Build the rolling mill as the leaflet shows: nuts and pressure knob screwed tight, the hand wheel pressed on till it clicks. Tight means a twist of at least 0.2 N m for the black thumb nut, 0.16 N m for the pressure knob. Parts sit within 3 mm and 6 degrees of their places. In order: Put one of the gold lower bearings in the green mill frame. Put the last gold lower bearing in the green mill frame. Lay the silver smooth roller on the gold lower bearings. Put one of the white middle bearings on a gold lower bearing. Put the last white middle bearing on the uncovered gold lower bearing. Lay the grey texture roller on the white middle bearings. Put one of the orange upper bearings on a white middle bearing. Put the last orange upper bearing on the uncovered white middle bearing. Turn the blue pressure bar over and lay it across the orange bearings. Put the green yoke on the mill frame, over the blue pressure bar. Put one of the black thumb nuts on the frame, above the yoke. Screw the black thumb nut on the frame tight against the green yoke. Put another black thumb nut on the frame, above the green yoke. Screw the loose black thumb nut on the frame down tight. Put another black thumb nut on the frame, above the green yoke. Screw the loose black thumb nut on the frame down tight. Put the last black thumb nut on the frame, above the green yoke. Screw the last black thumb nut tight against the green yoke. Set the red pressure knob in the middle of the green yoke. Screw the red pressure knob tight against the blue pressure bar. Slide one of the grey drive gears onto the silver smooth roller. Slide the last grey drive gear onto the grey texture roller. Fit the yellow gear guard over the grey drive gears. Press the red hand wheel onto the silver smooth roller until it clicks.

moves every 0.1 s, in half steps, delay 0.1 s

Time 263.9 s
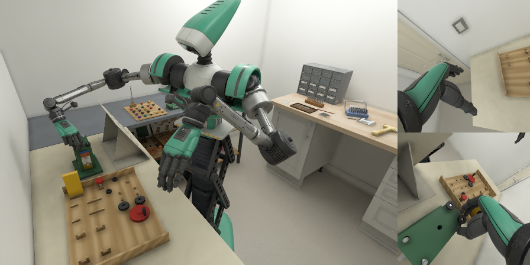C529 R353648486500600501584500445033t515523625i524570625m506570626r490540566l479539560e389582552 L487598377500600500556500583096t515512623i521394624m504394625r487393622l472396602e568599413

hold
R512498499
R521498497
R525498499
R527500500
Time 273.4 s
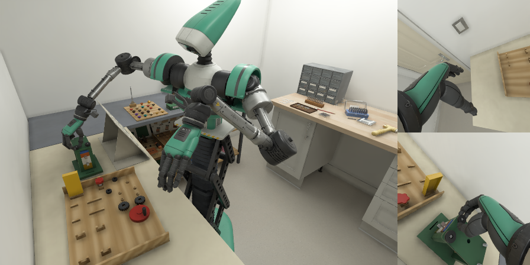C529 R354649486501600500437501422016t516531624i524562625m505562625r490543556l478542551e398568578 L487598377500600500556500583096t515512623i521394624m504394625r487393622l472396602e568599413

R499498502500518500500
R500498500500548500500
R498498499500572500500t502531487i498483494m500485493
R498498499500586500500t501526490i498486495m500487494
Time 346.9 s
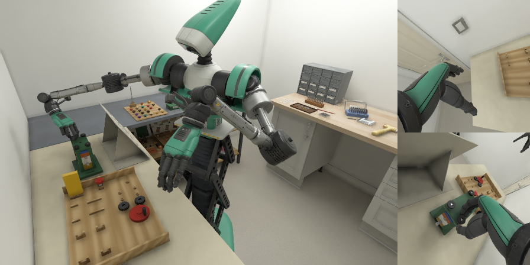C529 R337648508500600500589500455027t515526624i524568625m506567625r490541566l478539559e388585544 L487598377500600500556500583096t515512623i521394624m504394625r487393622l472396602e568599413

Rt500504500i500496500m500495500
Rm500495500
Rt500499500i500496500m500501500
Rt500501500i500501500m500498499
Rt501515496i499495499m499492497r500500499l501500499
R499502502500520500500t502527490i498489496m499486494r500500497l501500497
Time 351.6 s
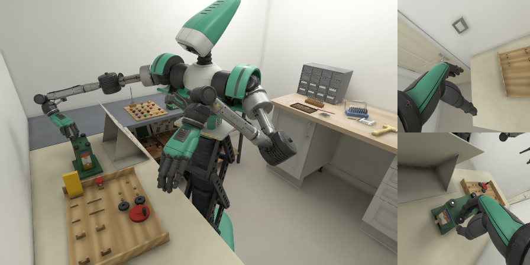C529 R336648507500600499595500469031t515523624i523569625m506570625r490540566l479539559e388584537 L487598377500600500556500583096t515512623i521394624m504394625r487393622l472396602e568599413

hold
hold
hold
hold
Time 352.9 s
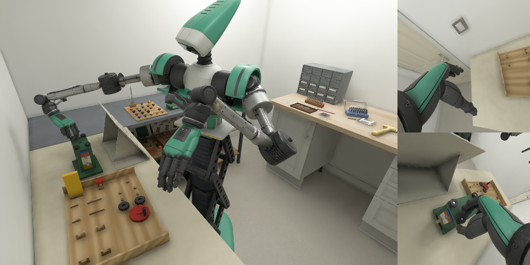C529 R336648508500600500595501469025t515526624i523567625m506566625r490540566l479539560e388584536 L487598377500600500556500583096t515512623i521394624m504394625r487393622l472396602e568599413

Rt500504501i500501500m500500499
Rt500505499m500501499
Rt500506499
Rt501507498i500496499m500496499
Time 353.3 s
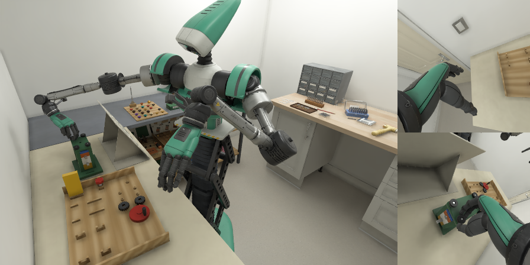C529 R336648508499600500595501469022t515530625i523567626m506565625r490540566l479539560e388584536 L487598377500600500556500583096t515512623i521394624m504394625r487393622l472396602e568599412

Rt502515496i499490498m500490497r500500498l500500498
R502498501t503524491i498486496m500485494r500500497
Rt503526490i498486496m500485494r500500497l501500497
Rr500500497
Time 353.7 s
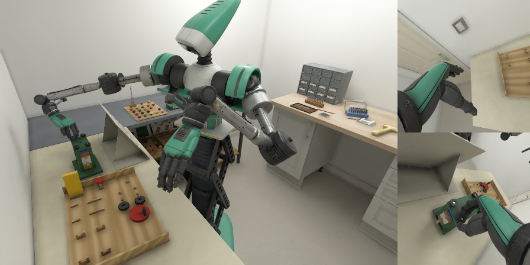C529 R336648508499600500595501469017t515532624i523565625m506563625r490540564l479539558e388584536 L487598377500600500556500583096t515512623i521394624m504394625r487393622l472396602e568599413

Rr500500497l501501497
R501498503500506500500r500500497
R501500503500538500500r500500497l500500498
R501500503500574500500t503528489i498487496m499486494r500501497l500500498
R501498503499594502500t504531486i498485495m499484493l500500498
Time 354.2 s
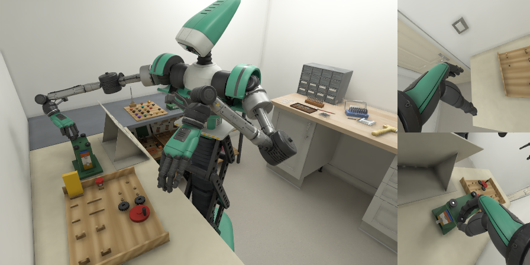C529 R336649508500600501591501459017t515532624i524564625m507563625r490540560l479540554e388584541 L487598377500600500556500583096t515512623i521394624m504394625r487393622l472396602e568599413

R502498501497598501500t506534484i497484494m498482492r500501498l500501498
R502498501497598501500t508536483i497483494m498481491
R501498498497592501500t511535483i497484494m499480490r499501499l500501499
R499498497497560501500r499501499l500501499
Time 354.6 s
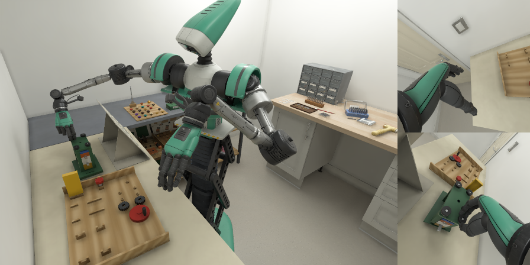C529 R337649509500600501545501411015t509533623i524563625m505564625r490541557l479540552e392578567 L487598378500600500556500583096t515512623i521394624m504394625r487393622l472396602e568599413

Rt515535483
hold
Rt518535483m496479490r500501499
Rt514528489i497489496m497484493
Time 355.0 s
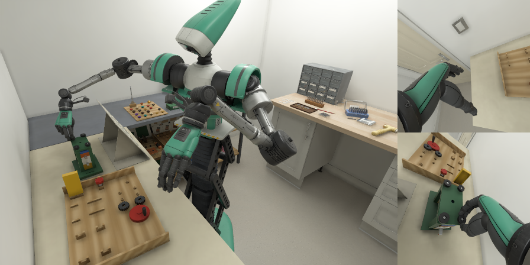C529 R338649508500600500521500402015t507534623i525562625m509564625r490542556l478541551e395573573 L487598377500600500555500583096t515512623i521394624m504394625r487393622l472396602e568599412

R500498500500504500500t504509498i499496499m500495499
R503498499500498500500t498499500i500499500m504504501r500499500
R503498499502464501500t498498500i499500500m502504501
R500498500502424501500t499498499i499501499m501504500e472544430
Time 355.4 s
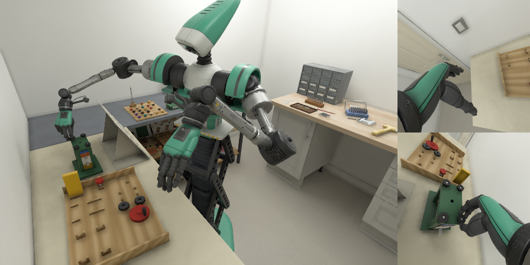C529 R337649508500600500521500402016t508533624i526564625m507563625r490542556l478541551e395573573 L487598377500600500556500583096t515512623i521394624m504394625r487393622l472396602e568599412

R498500499501406498500t500498500i500501500m501503500
R496498498501402498500t501494500i500505500m501505500r500500502l500499501
R500502500501402498500t505493501i499507500m500504500
R501500498503410499500t506494501i499506500m499502500r500499506l500498505
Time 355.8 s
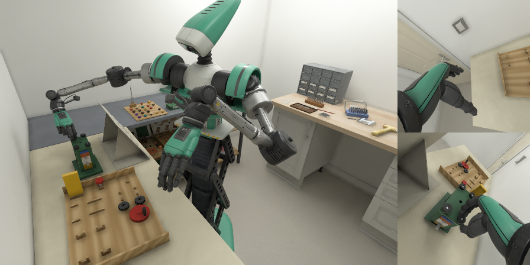C529 R337649508500600500573500432024t507529623i525567625m508569626r490542556l478541551e389582555 L487598377500600500556500583096t515512623i521394624m504394625r487393622l472396602e568598413

R503498499503442499500t506498500i499502500r500499504l501499504
R503496499i500498500m499499500
Rt502500500r500500502l501499503
hold
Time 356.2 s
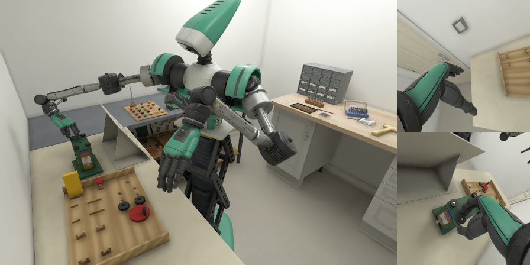C529 R336648508500600500595500468032t514524624i524571625m507570626r490541561l479539555e388584536 L487598377500600500556500583096t515512623i521394624m504394625r487393622l472396602e568598413

Rr500500502
Rr500500502l500500502
Rt501504500i499496500m500494499r500500503l500501502
hold
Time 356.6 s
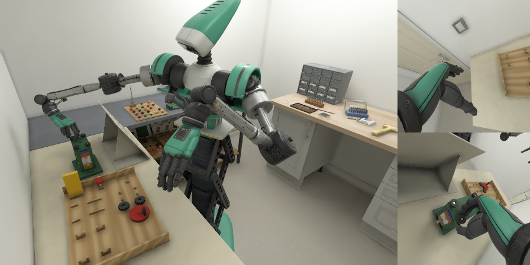C529 R336648508500600500595500468031t514524624i524570625m507570626r490541564l479538558e388584536 L487598377500600500556500583096t515512623i521394624m504394625r487393622l472396602e568598413

Rt500504500i500496500m500495500
Rt500504500i500496500
Ri500496500m499501500
Rt500504500i500501500
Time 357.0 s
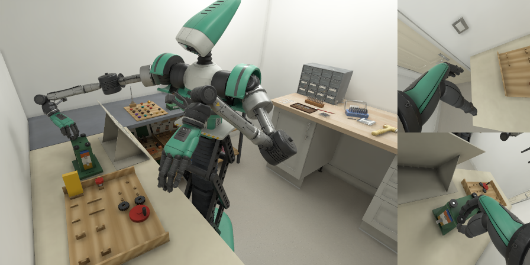C529 R336648508500600500595500468021t515529624i524565626m507565626r490541566l479539560e388584536 L487598377500600500556500583096t515512623i521394624m504394625r487393622l472396602e568599413

Rt501506498i499497499m500495498r500500499
Rt502519494i498489497m500488496r500500497l500500497
R500500500500506500500t503524491i498485496m499486495l501500497
R499500502500520500500i498486495m499487495r500500497
R499500502500532500500t503526490i498485495m499486495r500500497l501501497
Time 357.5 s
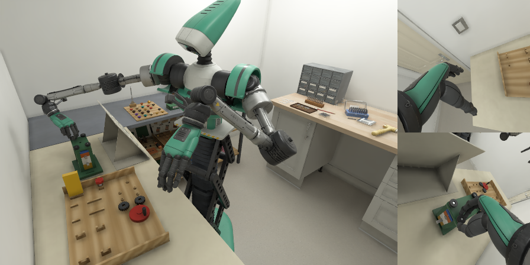C529 R336648508500600500594500467018t515531624i524564625m506563625r490541564l479539558e388584536 L487598377500600500556500583096t515512623i521394624m504394625r487393622l472396602e568599413

R499500502500536500500t505529488i498484494m500484493
R499500502499536502500t507533485i498483494m500483492r500500497l500500498
R500500500499538502500t509534484i497483493m499481491r500500497l500500498
R500498500500538500500l500500498
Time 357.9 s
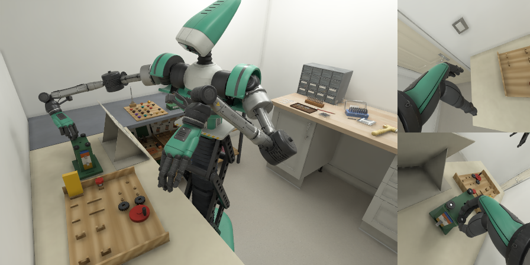C529 R337648508500600501584501446016t511532623i525563625m507564625r490541561l479540555e388584547 L487598377500600500556500583096t515512623i521394624m504394625r487393622l472396602e568599413

R500498500498536499500t512534484i496484494r500501497l500501498
R500498500498536499500
R500498500499536502500
R502498501499538502500t515533484i497483493r499501499l500501499
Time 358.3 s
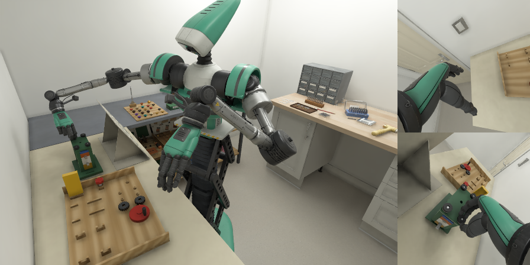C529 R337649508501600501567500426014t508533623i524562625m505562625r490541557l479541552e390582558 L487598377500600500556500583096t515512623i521394624m504394625r487393622l472396602e568599413

R502498501499538502500
R500498500500536500500t518533484r500501499
R502498501500536500500
R502498501499530502500t520533484i495484494r500501499
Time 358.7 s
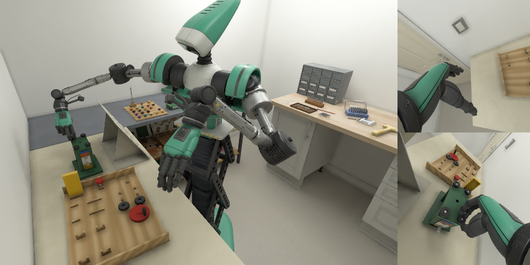C529 R337649508500600501546500411013t506534622i526561624m506562625r490542556l478542551e392578566 L487598377500600500556500583096t515512623i521394624m504394625r487393622l472396602e568599413

R500498500499516502500
hold
Rt519534483m500480490
hold
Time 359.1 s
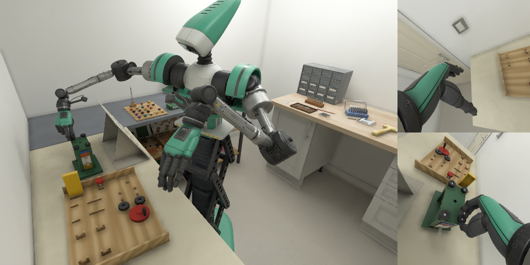C529 R337649508500600500535500406014t509533623i525561624m506563625r490543556l478542551e394576570 L487598377500600500556500583096t515512623i521394624m504394625r487393622l472396602e568599413

Rt511518494i497491497m499490496
R500500500500500500500t499500500i500499500m498499500
R502494501t499500500i500501500m498501500
R500486500500502500500t500499500m499501500
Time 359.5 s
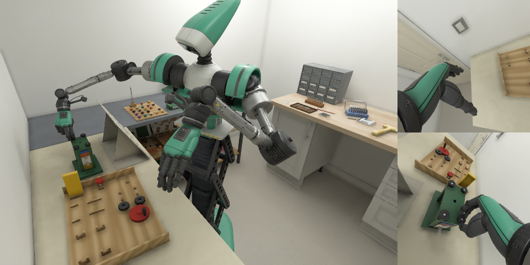C529 R337649508500600500535500406016t509532623i526562625m507564626r490543556l478542551e394576570 L487598377500600500556500583096t515512623i521394624m504394625r487393622l472396602e568598413

R498470499500504500500t501499500i500502500m499502500
R500454500t500498499i500502499m499502499
R502456501t502492500i499508500m500507500r500499504l501498502
R502476501t504492501i498507501m500505500l501497503
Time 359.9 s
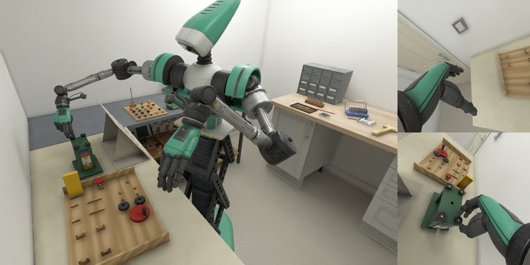C529 R337643508500600500534500406021t509530623i526564625m506566625r490543556l478542551e394574571 L487598377500600500556500583096t515512623i521394624m504394625r487393622l472396602e568599413

R500492500t505495501m501503500r500498507l500498505
Rl500499504
Rr500500504
Rt501500501r500500502l501500502
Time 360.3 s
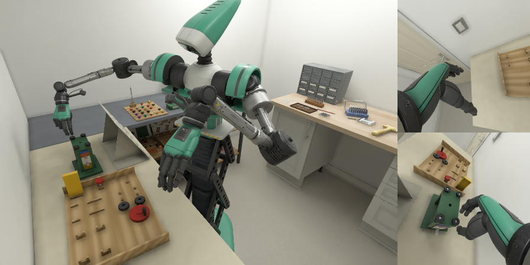C529 R337640508500600500534500406034t513523624i524571626m506571625r490541563l478539556e394573572 L487598377500600500556500583096t515512623i521394624m504394625r487393622l472396602e568599413

Rr500500502
Rt501500500l500500502
Rr500500502
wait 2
R502526501
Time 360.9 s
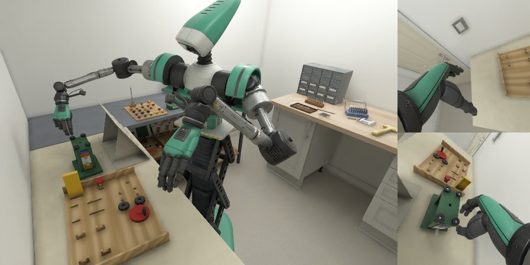C529 R337640508500600500534500406034t515523624i524571626m506571625r490541566l478539559e394573572 L487598377500600500556500583096t515512623i521394624m504394625r487393622l472396602e568599413

R502552501
R502548501
R500526500
hold
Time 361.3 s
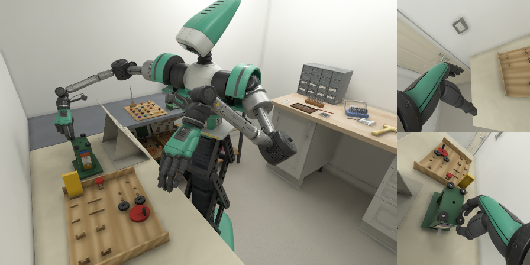C529 R338647508500600500534500406034t515523624i524571626m506571625r490541566l478539559e394575570 L487598377500600500556500583096t515512623i521394624m504394625r487393622l472396602e568599413

hold
hold
hold
Rt500502500i500496500m500497500
Rt500505500i500494500m500495500
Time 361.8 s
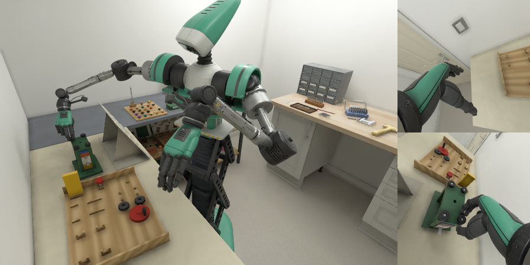C529 R338649508500600500534500406034t515523624i524571626m506571625r490541566l478539559e394575570 L487598377500600500556500583096t515512623i521394624m504394625r487393622l472396602e568598413

Ri500494500m500495500
R500500500t500504500i500493500m500495500
Rt500504500i500493500m500495500
Rt500504500i499498499m500495500
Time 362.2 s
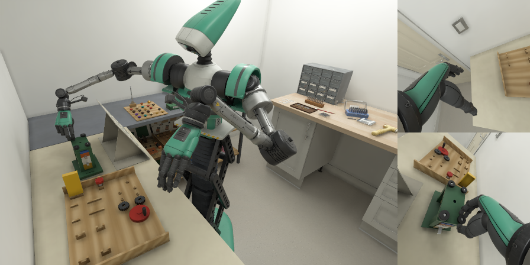C529 R338649508500600500534500406023t515527624i524565626m506566625r490541566l478539559e394575570 L487598377500600500556500583096t515512623i521394624m504394625r487393622l472396602e568599413

Rt501506498i499494498m500497498r500500499
Rt502521493i498488495m499491495r500500497l501501498
R499500502500502500500t504533486i497481493m499485492
R500498500500514500500t503531487r500500497l501501497
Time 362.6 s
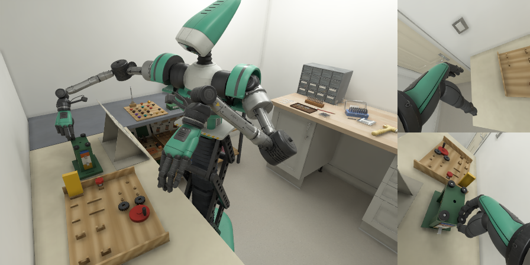C529 R338649508500600500534500406018t515530624i525562625m506563625r490541564l479539558e394575570 L487598377500600500556500583096t515512623i521394624m504394625r487393622l472396602e568599413

R500498500500528500500t504533485i496481492m499483492r500500497
R498498499499534502500t504535484i496481492r500500497l500500498
R498498499499536502500r500500497l500500498
R498498499500536500500m500482492r500500497l500500498
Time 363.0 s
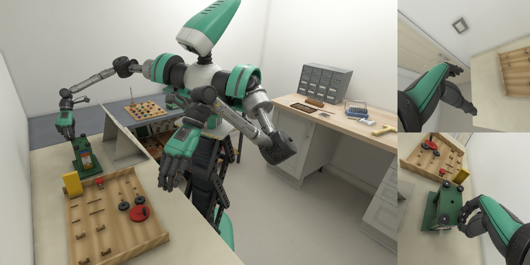C529 R338649508500600500515500401016t513531624i524561625m505563625r490541561l479540555e395572574 L487598377500600500556500583096t515512623i521394624m504394625r487393622l472396602e568599413

R498498499500536500500
R498498499499536502500t508534484r500501497l500501498
R498498499499536502500
R497498501500536500500t511534484i496483493l500501498
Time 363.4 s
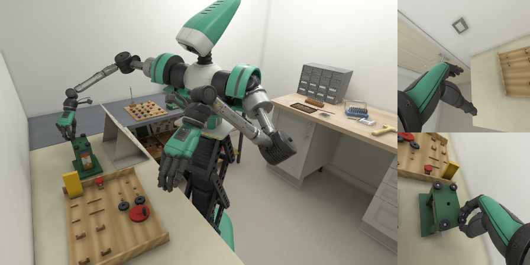C529 R338649508500600500489500401015t509531623i525559625m507564625r490541558l479541553e398567578 L487598377500600500556500583096t515512623i521394624m504394625r487393622l472396602e568598413

R496498500500538500500t513534484m498481491r499501499
R496498500499538502500
R495498502501538503500t517534484i496485494r500501499l500501499
R495498502502538501500
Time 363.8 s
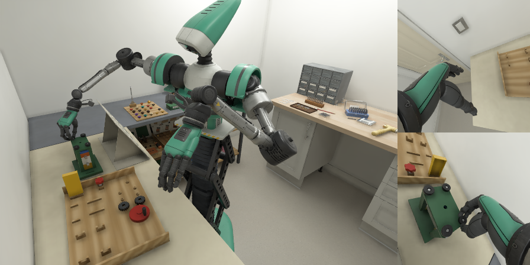C529 R339649508500600500464500407013t505532622i524557624m506564625r490542557l478541551e400562580 L487598377500600500555500583096t515512623i521394624m504394625r487393622l472396602e568598413

R495498502500534500500t520534484m500480490r500501499
R495498502499522502500
Rt522535483
R494498504
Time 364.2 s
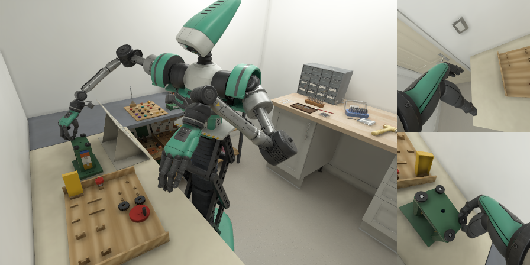C529 R339649508500600500448500415013t505532622i524557624m508564625r490543556l478542551e401558580 L487598377500600500556500583096t515512623i521394624m504394625r487393622l472396602e568598413

Rt523535483m497479490
Rt517527490i497489496m497484493
Rt507510498i499496499m498494498
R494496504t500499500i500501500m500501500
R494488504t500499500m501501500
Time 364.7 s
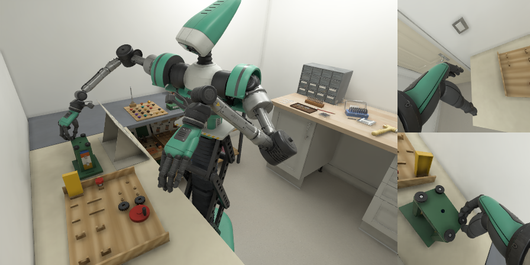C529 R339649508500600500448500415015t504531623i524557625m507565625r490543556l478542550e401558580 L487598377500600500556500583096t515512623i521394624m504394625r487393622l472396602e568598413

R494478504t501498500i499502500m501502500
R496462505t501498500i499501500m500502500
R501454503t502494500i500506500m500505500r500499501l500499501
R502464501t506493501i500510500m499507500r500499502l501497503
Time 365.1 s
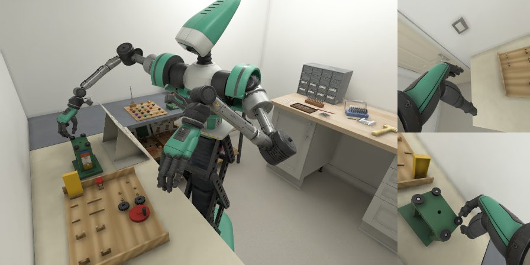C529 R338643508500600500447500415020t505529623i524560625m508567625r490543556l478542551e402556581 L487598377500600500556500583096t515512623i521394624m504394625r487393622l472396602e568599413

R502484501t508494501i500509500m499504500r500498506l500499504
Rt507497501m498501500r500499504l501498504
Rl501499505
Rt502500501r500498503
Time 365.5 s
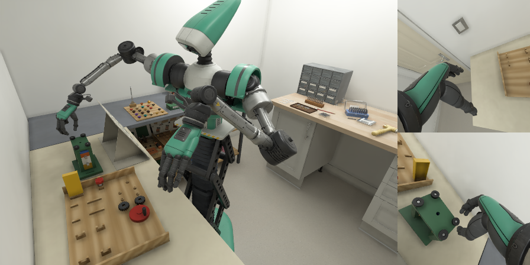C529 R338640508500600500447500415034t513522624i524570625m507572625r490541561l478539555e403554582 L487598377500600500556500583096t515512623i521394624m504394625r487393622l472396602e568599413

Ri500501501r500498503l500501503
R506500496t501500500i500501500r500499503l500500502
R534502481500492500500
R565504463500482500500t501500500r500501502
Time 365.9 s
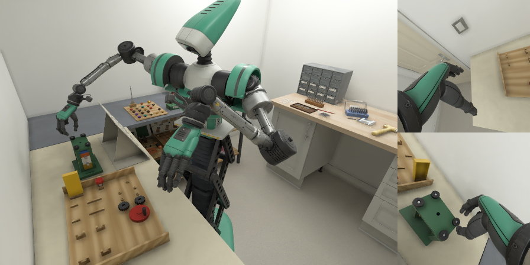C529 R339640508500600500447500415034t514522624i524571625m506572625r490539564l479539559e403553582 L487598377500600500556500583096t515512623i521394624m504394625r487393622l472396602e568599413

R583504454501476498500
R587504454501476498500
R585504455499476497500
R577504457499478497500
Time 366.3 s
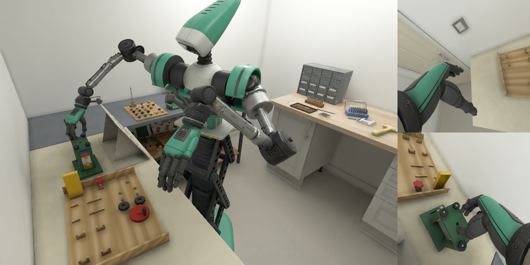C529 R356641498500600501462501407035t515522624i524571625m506572625r490540566l479539559e404551582 L487598377500600500555500583096t515512623i521394624m504394625r487393622l472396602e568598413

R549502473499486497500
R520502490
R504500497500498500500
R500500500
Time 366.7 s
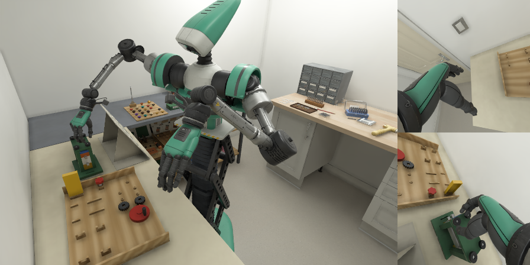C529 R365642494501600500470501405035t515522624i524571625m506572625r490540566l479539559e403551582 L487598377500600500556500583096t515512623i521394624m504394625r487393622l472396602e568598413

hold
hold
R499512502500486500500
R499522502500470500500
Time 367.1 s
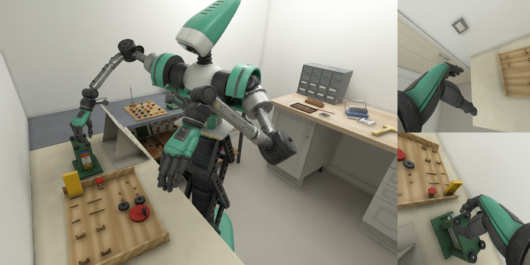C529 R365642494501600500471501404035t515522624i524571625m506572625r490540566l479539559e403551582 L487598377500600500556500583096t515512623i521394624m504394625r487393622l472396602e568599413

R498516499498458499500
R498506499499450497500
R500500500500434500500
R500500500500420500500
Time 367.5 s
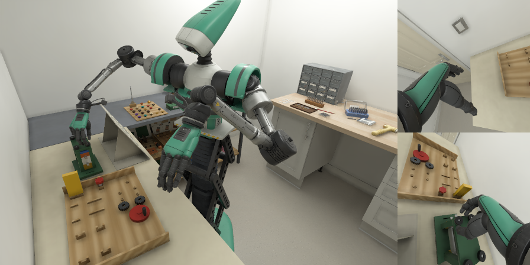C529 R365645494502600500504500400035t515522624i524571625m506572625r490540566l479539559e401559582 L487598377500600500556500583096t515512623i521394624m504394625r487393622l472396602e568599413

R498498499500414500500
R498500499498418499500
R500510500500446500500
R500518500
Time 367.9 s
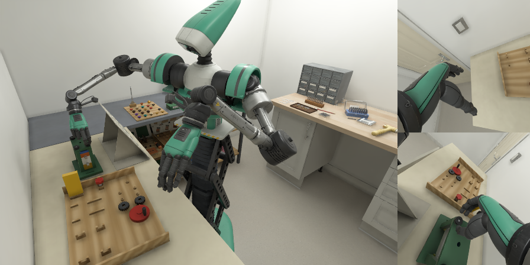C529 R364645494501600499558499419035t515522624i524571625m506572625r490540566l479539559e396570575 L487598377500600500555500583096t515512623i521394624m504394625r487393622l472396602e568599413

R499520502
R501514503
R501508503
hold
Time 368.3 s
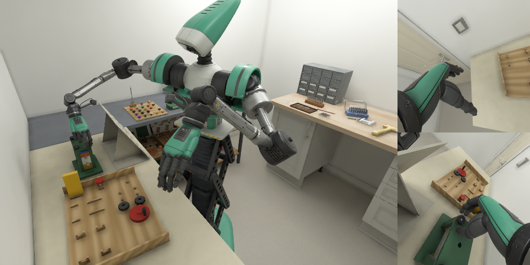C529 R364648494501600500561499421035t515522624i524571625m506572625r490540566l479539559e395573572 L487598377500600500556500583096t515512623i521394624m504394625r487393622l472396602e568599413

hold
hold
Rt500505500i500496500m500495500
hold
Rt500505500i500496500m500495500
